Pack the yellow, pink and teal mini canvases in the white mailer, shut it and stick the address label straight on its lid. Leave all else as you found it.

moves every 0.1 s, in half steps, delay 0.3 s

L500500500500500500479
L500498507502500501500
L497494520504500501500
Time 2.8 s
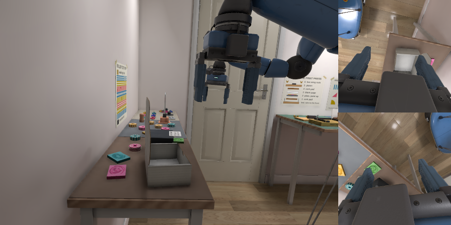C510 R556524471495600499585504448094e632481441 L528510342498600502400498492094e604477329

L494490545510500500500
L491486573514500501500
L486480599519498502500
L483476617524498501500
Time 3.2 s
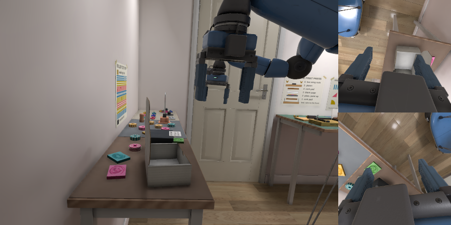C510 R556524471495600499585503448094e632481441 L528510345498600504400498492080e604477329

L482474628529498502500
L482474631529500502500
L483474620526500502500
L486476602523498502500
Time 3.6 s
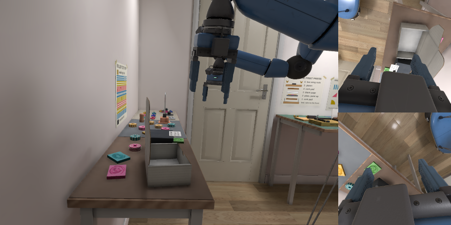C510 R556524471495600499585503448094e632481441 L525505368497598520400499491073e600474335

L490482577519498502500
L493488550512500501500
L496494525
L498498509503500500500
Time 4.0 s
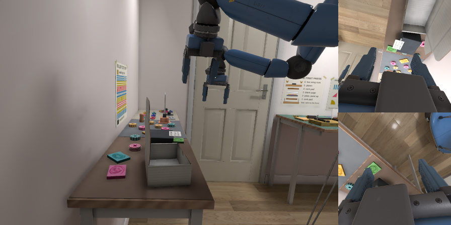C510 R556524471495600499585503448094e632481441 L522501390496594535400500490073e595470342

hold
hold
hold
B501500500
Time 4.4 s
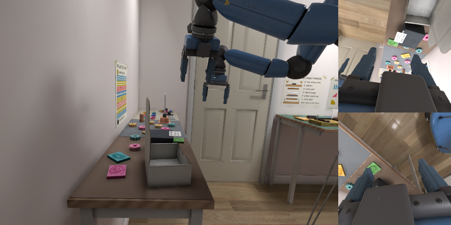C510 R556524471495600499585503448094e632481441 L521499398496591540401500490073e594468344

B504501501
B509502502
B514503503
L496502499500500500500 B518503504
B521504506
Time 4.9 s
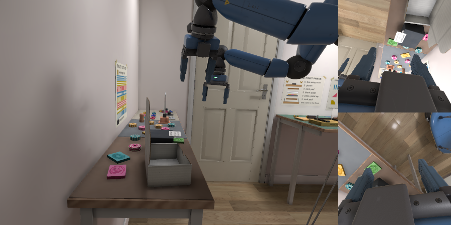C510 R556524471495600499585504448094e631481441 L520499397496591541401500490073e593468344

B525505506
B527505506
B529505507
B531506508
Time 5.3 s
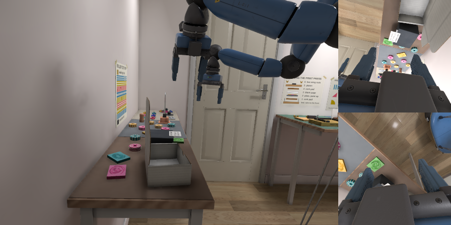C510 R547524469495600499586504449094e622481441 L513499395495591540401500489073e586468342

B533507508
B533507508
B532506508
B532506508
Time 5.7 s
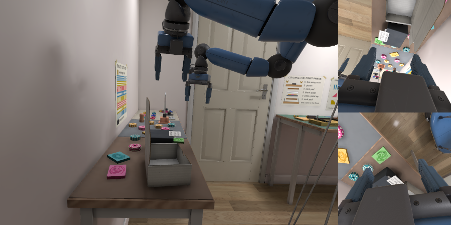C510 R534524467495600499587504451094e608481439 L501499392495591540401500487073e574468340

L503498500 B531506508
B529506507
B526505506
B524505505
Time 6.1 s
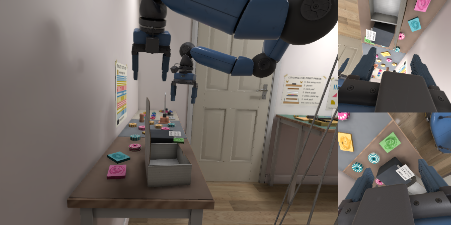C510 R515524462496600499588503453094e592481437 L484499386494591540401500484073e560468337

R503498500 B521504505
B517503504
B512502503
B508502502
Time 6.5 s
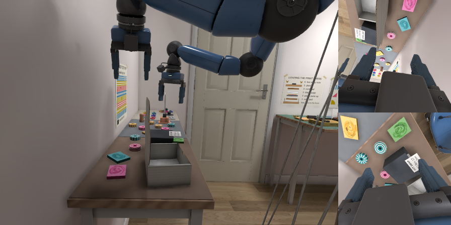C510 R501524458496600499589503455094e578481434 L471499382493591540402500482073e548468334

hold
hold
hold
hold
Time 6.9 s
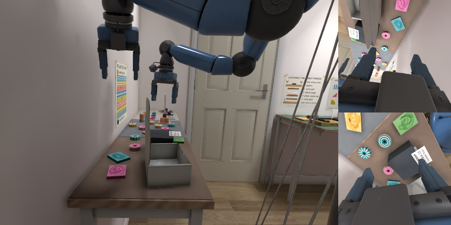C510 R494525456496600499590503456094e572481433 L465499380493591540402500481073e543468333

hold
hold
R498502499 L498502499
R500510500e500512500 L500510500e500512500
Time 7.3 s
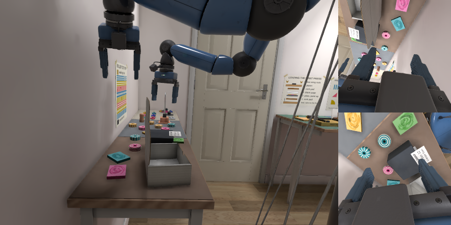C510 R494524456495600499590503456094e572481433 L466499379492591540402500481073e543468333

R503526500e500528500 L503526500e500528500
R503540500e500540500 L503540500e500540500
R500550500e500542500 L500548500e501544498
R499552502e500542500 L499552502e503544500
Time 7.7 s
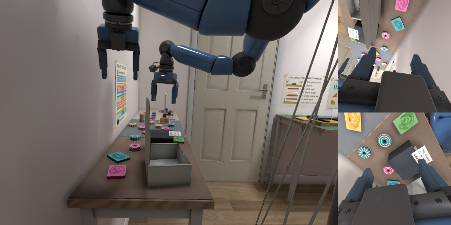C510 R494525456495600499590503456094e572482433 L465500379492591540402500481073e543469333

R500546500e500542500 L500548500e500542500
R500540500e500542500 L500542500e500542500
R500536500e500542500 L501538498e500542500
R500538500e500542500 L501536498e500542500
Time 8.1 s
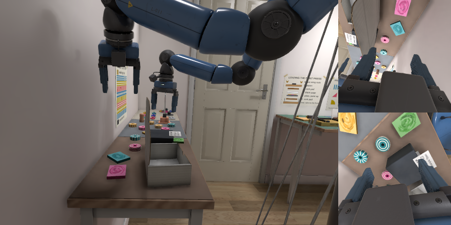C510 R494536456496600498590503456094e572491433 L465511380492591540402500481073e543478332

R500536500e500542500 L500534500e499540502
R500526500e497538500 L500526500e496536502
R500510500 L500512500
hold
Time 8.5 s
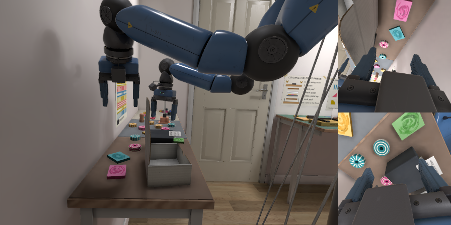C510 R494545456495600499590503456094e572500433 L465520379492591540402500481073e543488332

hold
hold
hold
R495500496500492500500 L499516502
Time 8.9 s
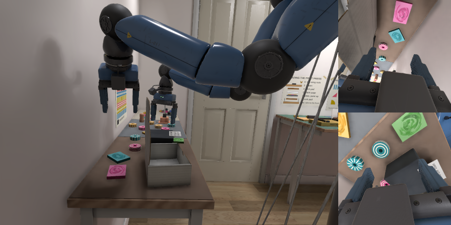C510 R494548456495600499590504456094e572505433 L465523379492591540402500481073e543492333

R489500492499484502500 L496536502
R478498486500468503500 L493566500
R468498479499452504500 L490594500
R457498471498436506500 L490606500
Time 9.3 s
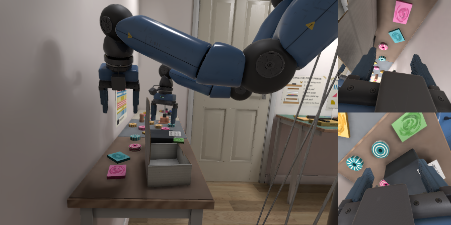C510 R494548456495600498591503458094e571505433 L465524379492591540402500481073e543492333

R451498466500424507500 L490602500
R445496464500418510500 L493578500
R443496463500414513500 L496546499
R444494461502412514500 L497520500
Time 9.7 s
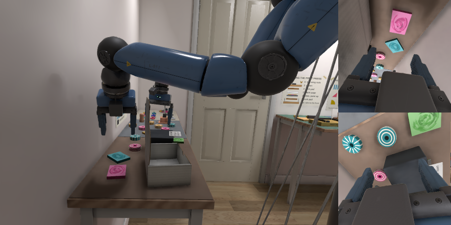C510 R487548451493600496599506491094e567503433 L463543380493591540402500481073e544493332

R445494459502412514500
R447498458504414515500
R452502454505414516500
R460504450507414518500
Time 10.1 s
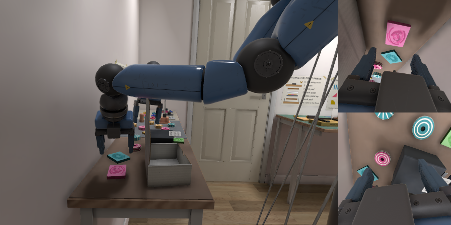C510 R475547443489599491584514553094e559499432 L462555380493591540402500481073e542492332

R468508446506414519500
R476514442506414519500
R481518438507414520500
R484520438509416522500
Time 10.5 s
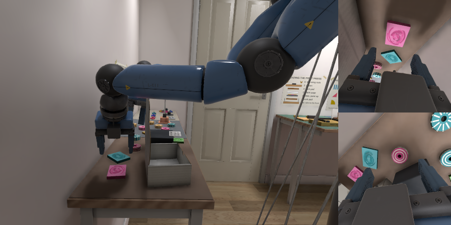C510 R464548433485598487532518593094e552495430 L462555380492591540402500481073e542492332

R486520442509422522500
R490516450508434519500
R491512461506446515500
R495508474504464511500
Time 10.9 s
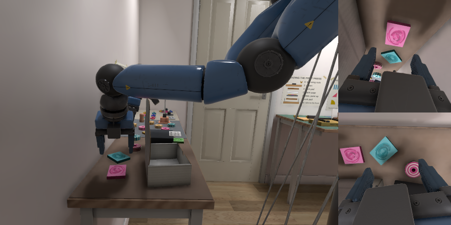C510 R459552420481596481466512593094e550494427 L462555380492591540402500481073e542492332

R496506485502480507500
R499502492502490504500
hold
hold
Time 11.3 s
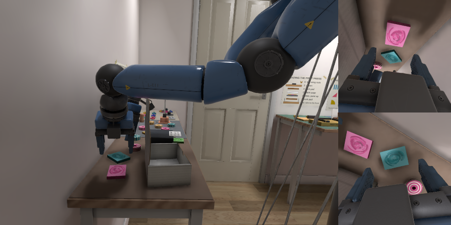C510 R457555411479595478431501572094e549494424 L462555380492591540402500481073e542492332

hold
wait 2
R500512500 L499512502
R497528498 L499528504
R495548494 L498546509
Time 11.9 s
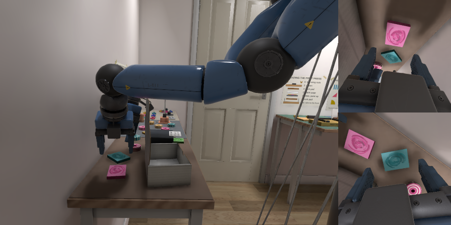C510 R457555410478595478428500569094e549494423 L462555380492591540402500481073e542492332

R493560492 L499560512
R495558494 L498558513
R495546496 L497546510
R500530497 L499530504
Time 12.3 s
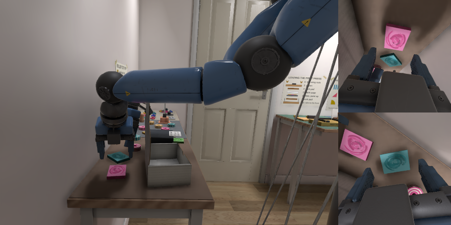C510 R456559410478595478428500569094e547492423 L462559381492591540402500481073e541490333

R500516497 L502516501
hold
L500500500
hold
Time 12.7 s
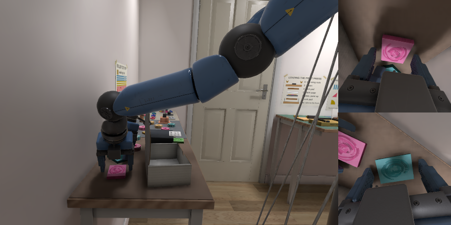C510 R455572409479595478428500569094e543489423 L461571383493591540402500481073e535485336

R500500500500500500474 L499498502500500500476
hold
L500500500
hold
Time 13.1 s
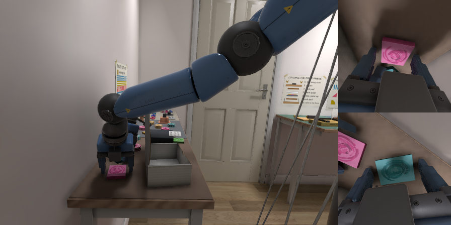C510 R455572408478595478428500569094e542488422 L461572383492591540402500481073e534484336

hold
hold
hold
hold
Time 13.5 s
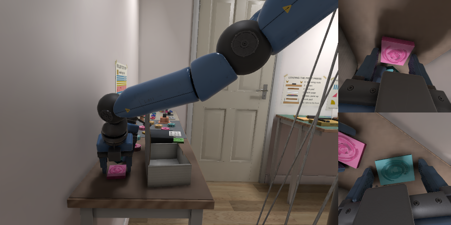C510 R455573408478595478428500569094e542488422 L461572383492591540402500481056e534484337

L501498498500500500495
hold
L500500500
hold
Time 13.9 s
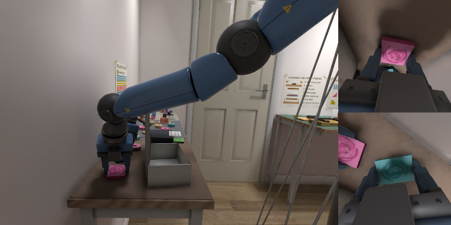C510 R455573408478595478428500569072e542488422 L461572383492591540402500481053e534484337

hold
hold
hold
hold
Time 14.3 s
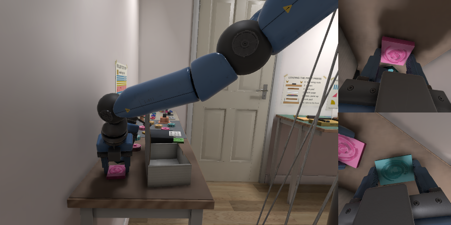C510 R455573408478595478428500569072e542488422 L461572383492591540402500481053e534484337

R502492501500504500500 L501492498500498500500
R502482504500510500500 L501486496500496500500
R502466514501518498500 L502474487500492500500
R502450527501526498500 L508464473500488500500
R501432546501534498500 L516456452498486499500
R501424563501540498500 L523452432498482499500
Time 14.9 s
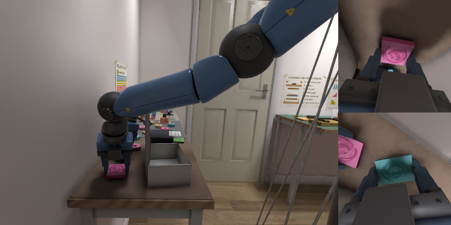C510 R455571409478595478429500571072e544490422 L461571383492591540402500480053e536486336

R503422577500540500500 L530452413500480500500
R511426583500538500500 L534456398500480500500
R535436573500532500500 L535460389498480499500
R561448555500524500500 L538460386498480499500
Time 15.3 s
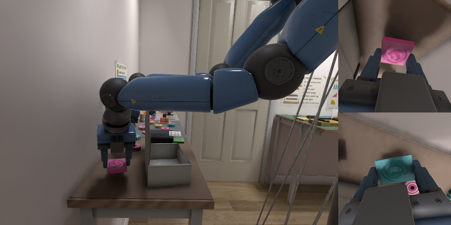C510 R455559416475595484447500585072e550494425 L463563375489592538404500471053e547496329

R589464534500518500500 L539460384500480500500
R608472518500512500500 L540460383500480500500
R614480500500508500500 L538462386500480500500
R606484484500506500500 L536464392500480500500
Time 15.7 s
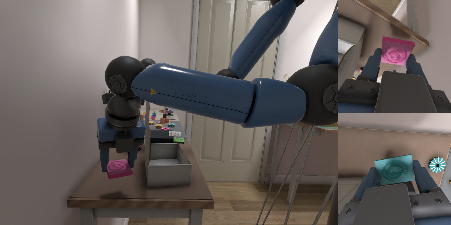C510 R463543434471595492472500596072e558499429 L471552349482592535411500455053e561504320

R585492456 L529468407500484500500
R562498427498502499500 L523474425500488500500
R540504400498502499500 L515484449500492500500
R527508383 L507492470500494500500
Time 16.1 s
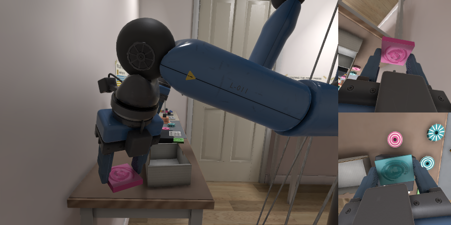C510 R486537435469595494480500598072e579508427 L479544325476591533419500441053e571507313

R522510374500500500500 L502496487
R519508377 L501498496
R517506390
R515506409498500499500
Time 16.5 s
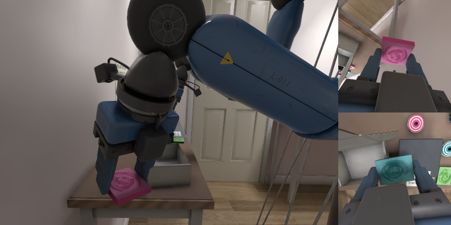C510 R496537418470595495482500598072e589510423 L483540313474591531423500436053e574508311

R511504436
R506502462
R503500482
R501500496
